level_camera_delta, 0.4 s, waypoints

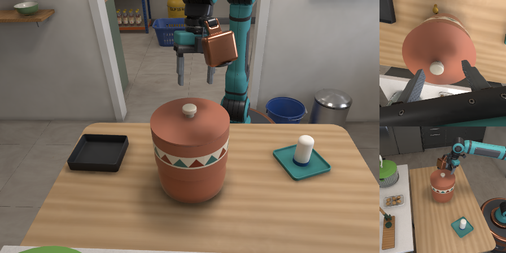R 3 370 682, -7 97 -22, 95 13 28, 70. Camera 705, -2 61 79, 100 3 0

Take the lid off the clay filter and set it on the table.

R486543464470567486493
